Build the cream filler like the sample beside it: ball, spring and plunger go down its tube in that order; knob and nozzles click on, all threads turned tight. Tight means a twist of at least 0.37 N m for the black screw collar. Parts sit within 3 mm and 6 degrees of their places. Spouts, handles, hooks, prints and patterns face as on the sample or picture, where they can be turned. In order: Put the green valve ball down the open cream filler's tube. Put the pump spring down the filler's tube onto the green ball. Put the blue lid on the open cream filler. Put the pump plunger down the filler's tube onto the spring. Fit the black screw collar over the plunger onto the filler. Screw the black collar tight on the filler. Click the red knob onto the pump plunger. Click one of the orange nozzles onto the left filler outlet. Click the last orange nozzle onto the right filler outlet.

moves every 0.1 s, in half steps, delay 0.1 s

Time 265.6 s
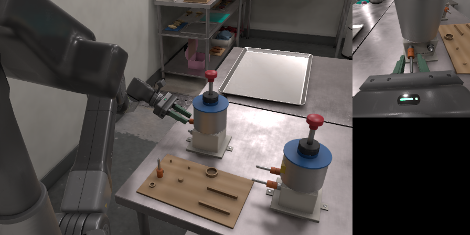C533 R505678519583542464460500408033e445609461

R484448458506500516503
R477440436510500526500
R471440422514500532500
R469438418516500534500
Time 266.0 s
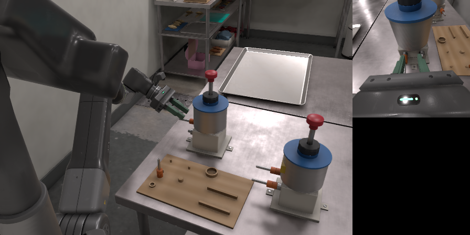C533 R502667509576556467461500408033e444585448

R469438418516502534503
R469442418514502534500
R467448420514500536500
R467456424516500536500
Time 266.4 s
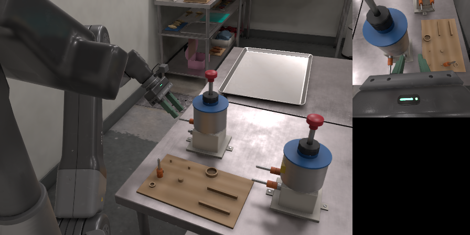C533 R496654491559577475460500408036e444562425

R469466430516500536500
R471476436514500536500
R473486440514502536500
R475496444514502534500
